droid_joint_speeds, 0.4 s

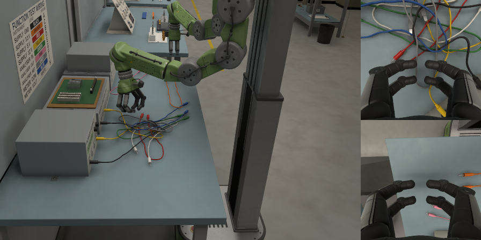R joints 64 -28 83 47 134 128 -20, 252 -546 93, -1 0 -100, -1 100 0, 20, tips 18 -18 131, 18 18 130, -18 18 130, -18 -18 130. L joints -22 -1 44 57 106 157 1, 445 74 47, -20 19 -96, 66 75 1, 14, tips 19 15 131, 18 -15 130, -18 -15 131, -18 15 130. Torso joints 796. Base. Camera 354 1445 781, -7 -87 -49, -100 5 5

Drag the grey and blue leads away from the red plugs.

[0.00, 0.01, -0.01, -0.01, 0.00, 0.00, 0.00, 0.84, 0.000, 0.000, 0.000, 0.000, 0.000, 0.000, 0.000, 0.000, 0.000, 0.000, 0.000, 0.000, -0.04, 0.09, -0.17, 0.02, 0.10, -0.13, 0.07, 0.89, 0.000, 0.000, 0.000, 0.000, 0.000, 0.000, 0.000, 0.000, 0.000, 0.000, 0.000, 0.000, 0.000, 0.001, 0.000, 0.001]
